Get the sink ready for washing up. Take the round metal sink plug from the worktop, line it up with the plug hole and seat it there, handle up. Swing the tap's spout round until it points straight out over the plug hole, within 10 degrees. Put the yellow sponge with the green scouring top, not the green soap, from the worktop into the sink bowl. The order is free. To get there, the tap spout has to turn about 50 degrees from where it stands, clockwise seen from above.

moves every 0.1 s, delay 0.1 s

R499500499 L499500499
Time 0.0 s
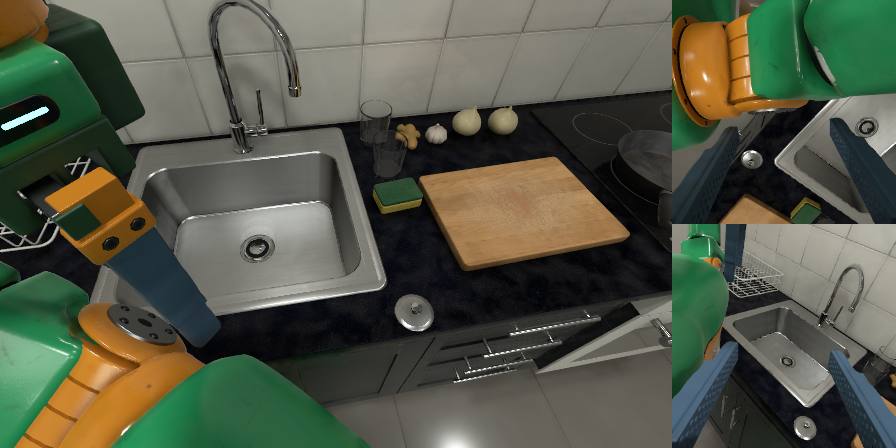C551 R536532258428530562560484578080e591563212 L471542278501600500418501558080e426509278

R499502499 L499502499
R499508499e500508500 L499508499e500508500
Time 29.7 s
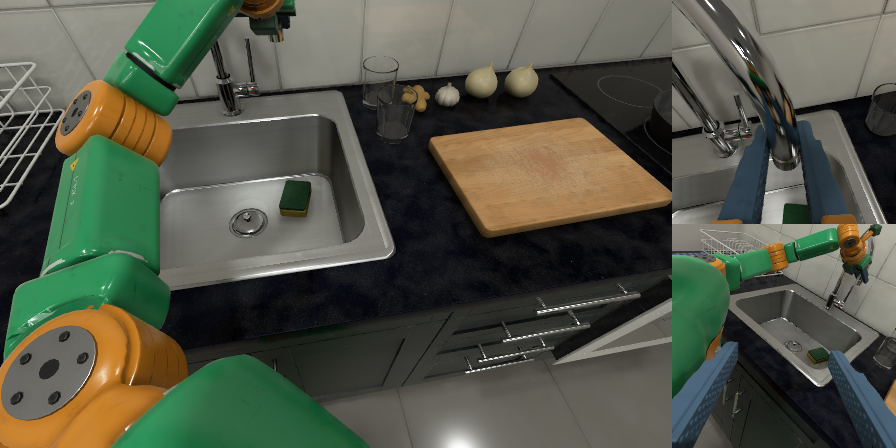C551 R536532258428530562560484578080e591562211 L473547399499554584600500502023e447541317

L481503481499513500500
L481503482498513501500
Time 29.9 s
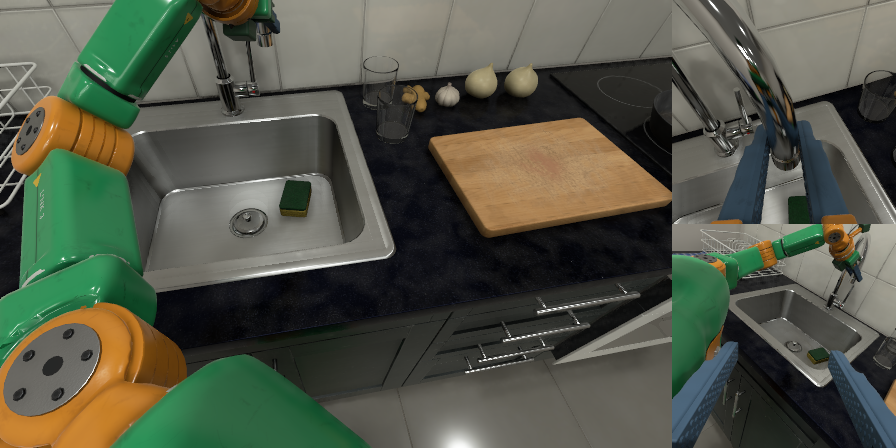C551 R536532258428530562560484578080e591562212 L469547395508553584600500491023e438543314

L479504483498513501500
L479504484499513501500
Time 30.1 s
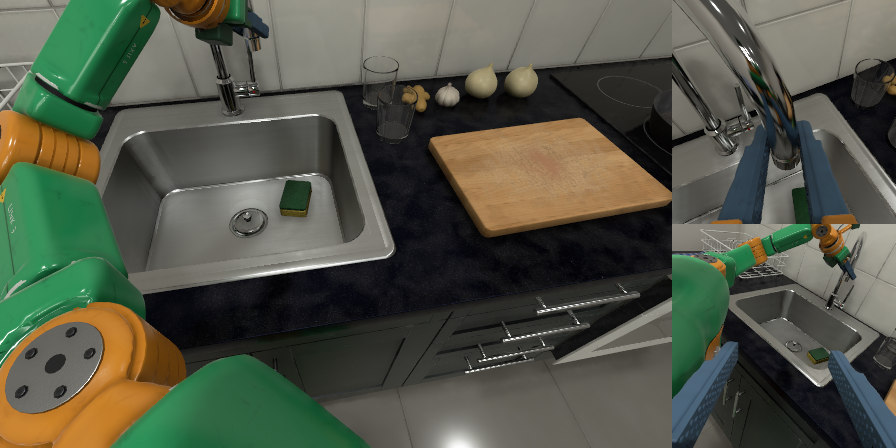C551 R536532258428530562560484578080e591562212 L465547391517554583598500480023e432543310

L478504485499513500500
L477504486498513501500
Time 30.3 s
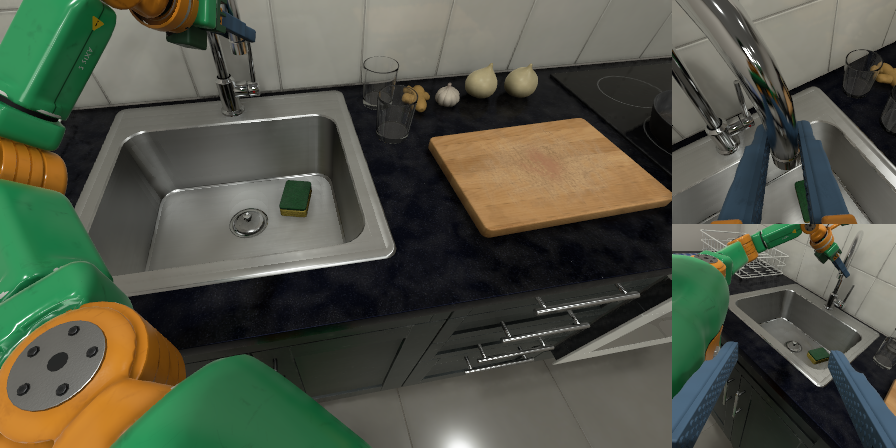C551 R536532258428530562560484578080e591562212 L461546388526553581595500469023e426544305

L477504488498513501500
L477504489499512500500
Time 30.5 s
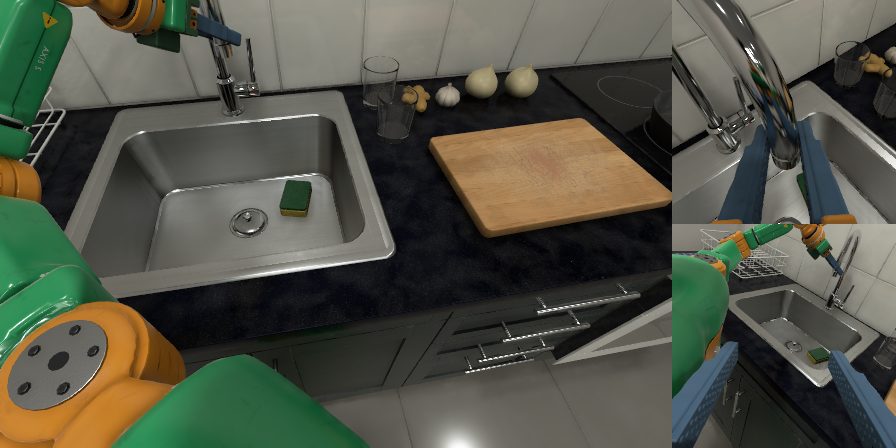C551 R536532258428530562560484578080e591562212 L456546386534554577591500459023e422544301

L480504492499509500500
L486504494499507501500
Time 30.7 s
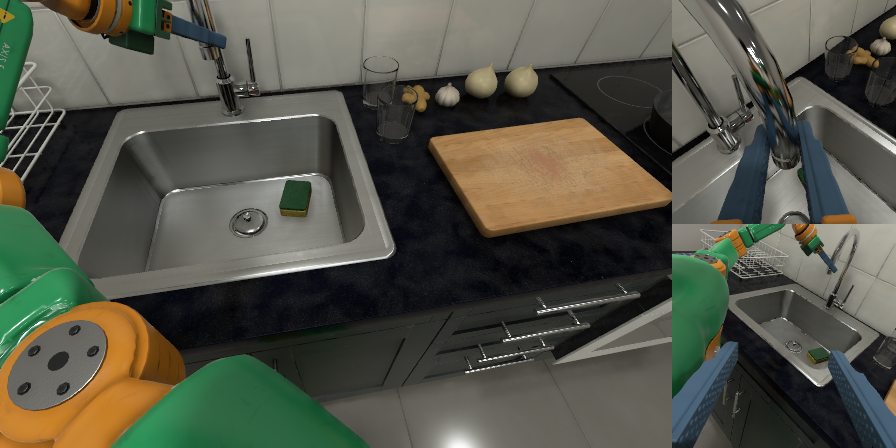C551 R536532258428530562560484578080e591562212 L451546384542553574587500451023e420543298

L492504496
hold
